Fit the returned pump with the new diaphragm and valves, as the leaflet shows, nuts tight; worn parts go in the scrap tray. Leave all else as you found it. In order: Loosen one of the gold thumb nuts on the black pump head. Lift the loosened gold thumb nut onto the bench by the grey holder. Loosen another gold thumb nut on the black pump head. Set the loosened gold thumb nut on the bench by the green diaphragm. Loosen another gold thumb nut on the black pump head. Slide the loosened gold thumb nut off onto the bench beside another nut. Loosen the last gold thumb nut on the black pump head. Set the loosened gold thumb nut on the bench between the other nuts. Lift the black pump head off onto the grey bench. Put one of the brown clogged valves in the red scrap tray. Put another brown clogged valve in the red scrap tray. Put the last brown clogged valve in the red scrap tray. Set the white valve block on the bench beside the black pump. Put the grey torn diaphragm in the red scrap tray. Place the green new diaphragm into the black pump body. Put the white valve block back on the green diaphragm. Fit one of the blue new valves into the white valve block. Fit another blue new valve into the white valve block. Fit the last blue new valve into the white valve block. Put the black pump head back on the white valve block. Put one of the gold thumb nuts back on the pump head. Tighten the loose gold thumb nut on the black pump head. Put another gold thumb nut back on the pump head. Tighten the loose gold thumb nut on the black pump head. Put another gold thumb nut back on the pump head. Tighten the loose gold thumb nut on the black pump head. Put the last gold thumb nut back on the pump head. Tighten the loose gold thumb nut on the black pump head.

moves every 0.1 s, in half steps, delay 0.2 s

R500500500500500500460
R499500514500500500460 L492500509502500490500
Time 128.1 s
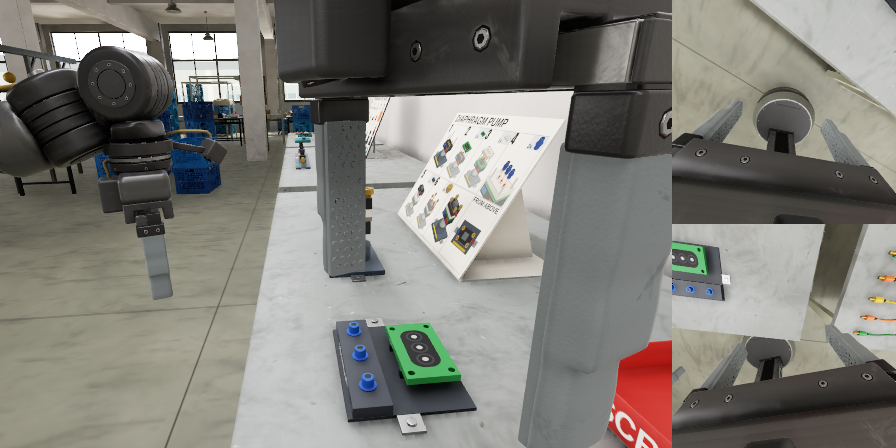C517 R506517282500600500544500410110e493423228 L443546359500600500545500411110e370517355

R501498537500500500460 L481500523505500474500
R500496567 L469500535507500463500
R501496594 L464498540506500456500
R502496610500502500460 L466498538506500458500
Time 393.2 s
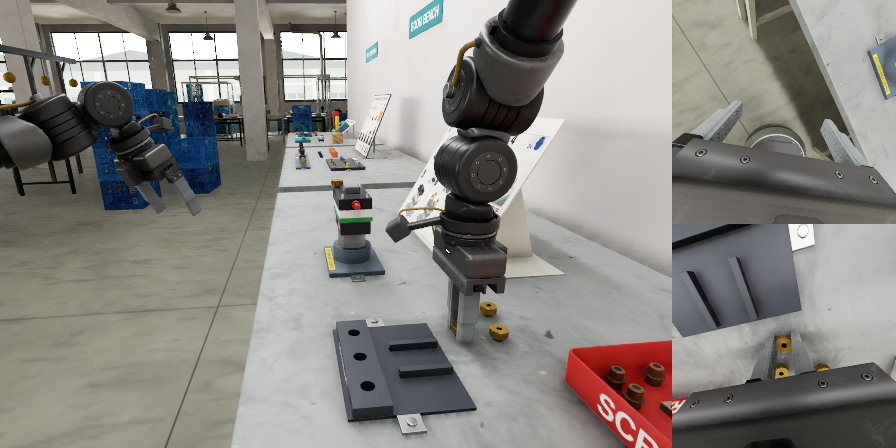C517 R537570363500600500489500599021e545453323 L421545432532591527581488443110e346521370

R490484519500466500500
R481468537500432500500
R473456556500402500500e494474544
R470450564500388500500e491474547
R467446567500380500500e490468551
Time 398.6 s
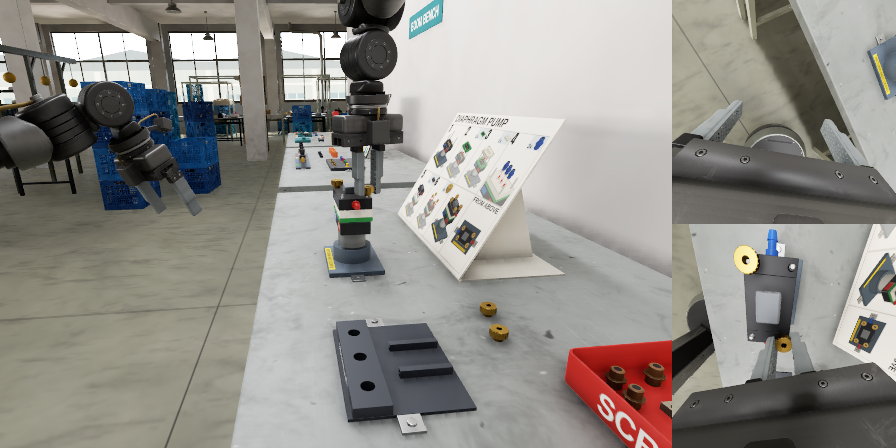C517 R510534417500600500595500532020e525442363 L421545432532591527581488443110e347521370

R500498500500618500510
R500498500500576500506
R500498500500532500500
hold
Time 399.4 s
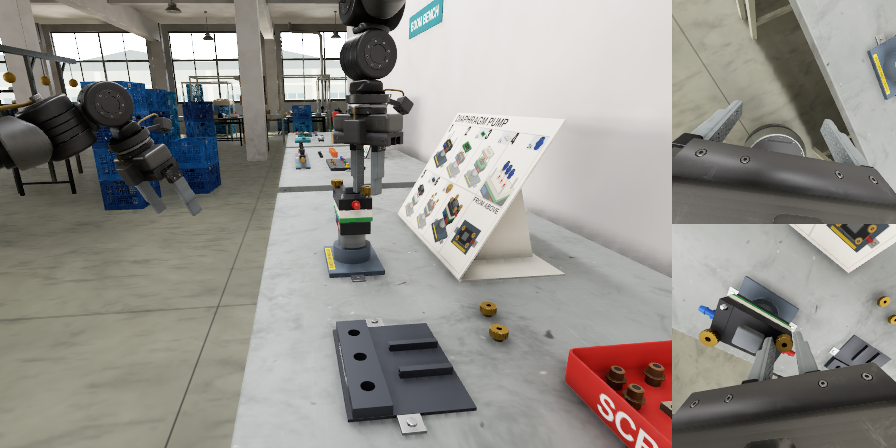C517 R510534417500600500578500437026e525443363 L421545432532591527581488443110e347521370

R498498500500372500500
R500498500500372500500e496468511
R502500500500374500500
R500500500500374500500
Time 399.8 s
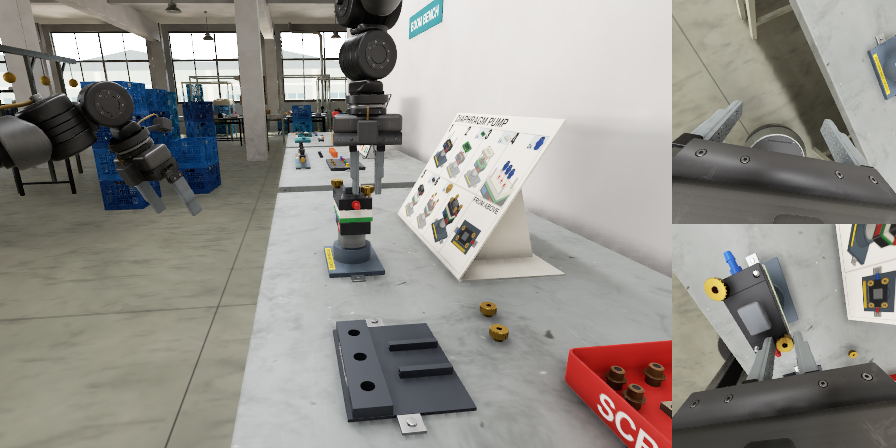C517 R510534417500600500600500509026e525439364 L421545432532591527581488443110e346521370

R498500500500372500500
R500498500500372500500e489464514
R500498500500374500500
R500498500500374500500e490476508
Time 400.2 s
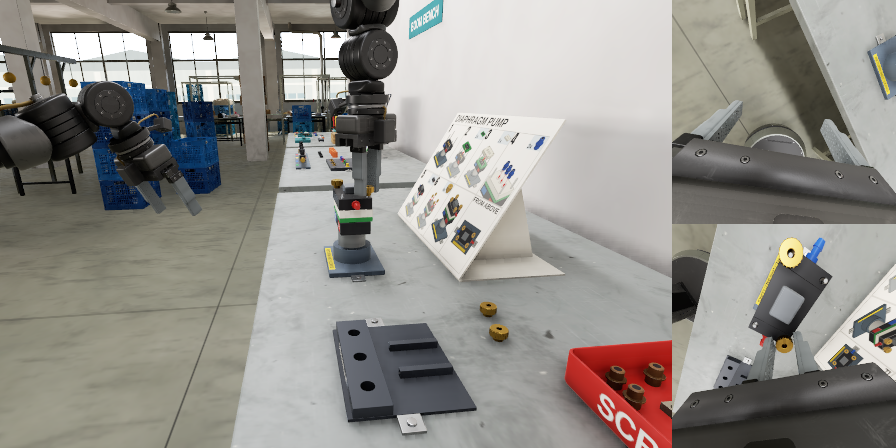C517 R510534417500600500555500584026e524433367 L421545432532591527581488443110e346521370

R500500500500374500500e497492506
R500500500500374500500e500500502
R500500500500372500500e500502500
R500500500500374500500e502504500
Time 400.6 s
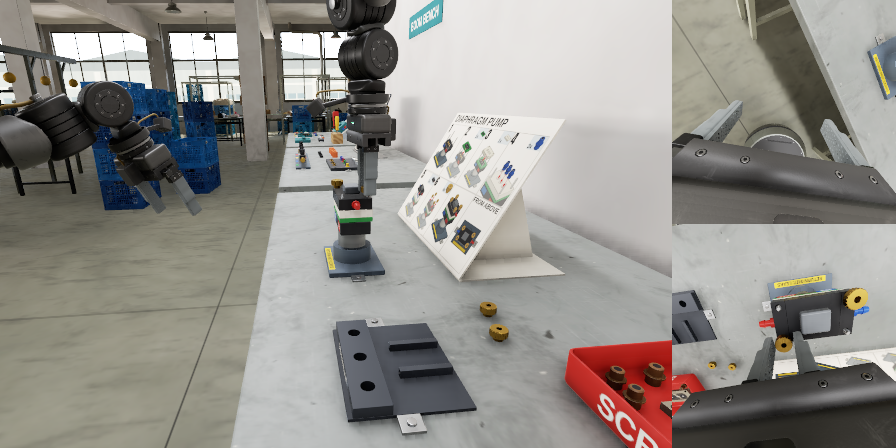C517 R510534417500600500470500595026e522428369 L421545432532591527581488443110e346521370

R500500500500372500500e502502500
R500500500500374500500e502498498 Le500498500
R500500500500372500500e502498498
R500498500500372500500e502500498 Le498494498
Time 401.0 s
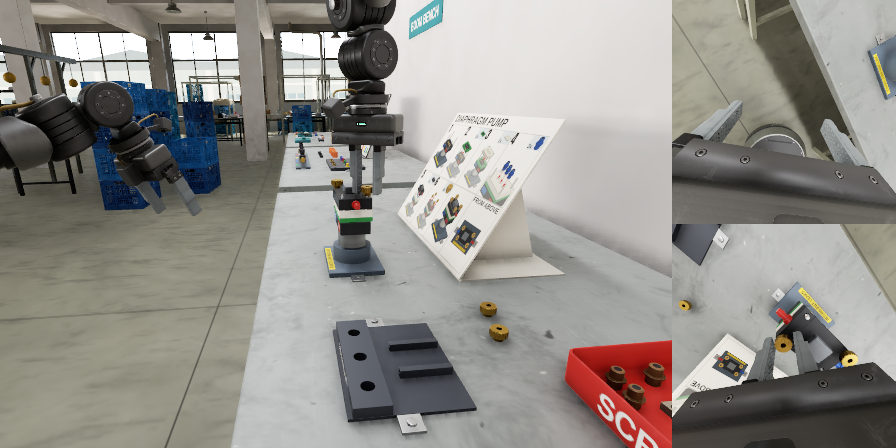C517 R510534417500600500407500536026e522428369 L421545432532591528581488443110e347522370

R498502498500372500500e500500500
R500496500500374500500e500494502
R498504498500372500500e500504498
R500498500500372500500e504504499
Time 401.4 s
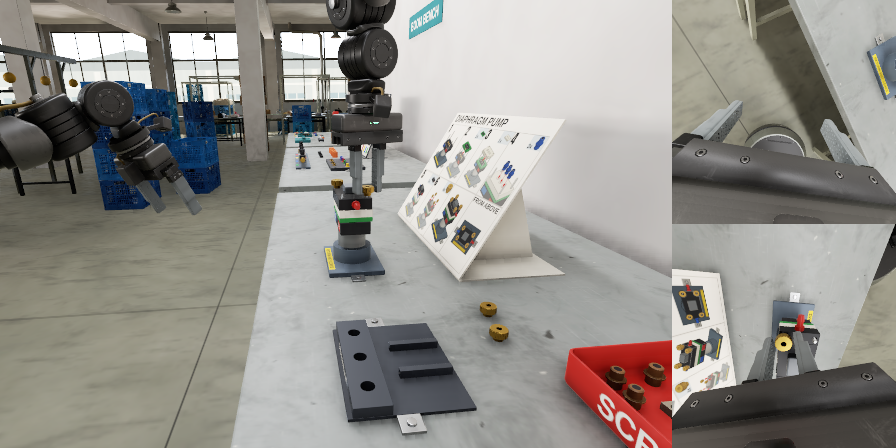C517 R510534417500600500414500449026e522427369 L421545432532591528581488443110e347521370

R500500500500374500500
R500502500500372500500
R500498500500380500473
R500498500500422500500
